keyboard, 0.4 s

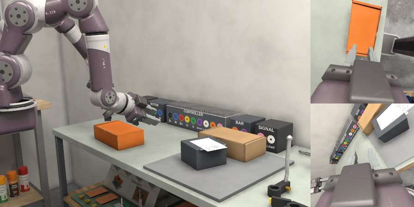R -16 284 1137, 65 45 61, 26 62 -74, 35. L -224 313 1495, 27 88 -38, -82 1 -57, 36. Base. Camera 464, -1 21 98, 100 3 0

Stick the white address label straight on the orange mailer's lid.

R> d60 f2 s55 i15 e18 j11
